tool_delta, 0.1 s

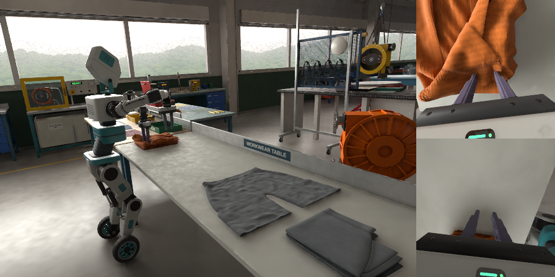R -319 417 1963, 1 100 1, -84 1 -54, 37. L -549 553 2138, 1 100 0, 68 -1 -73, 52. Base. Camera 1417, -1 25 97, 100 5 0

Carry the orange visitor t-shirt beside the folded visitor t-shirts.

R500500500 L500499504500500500499
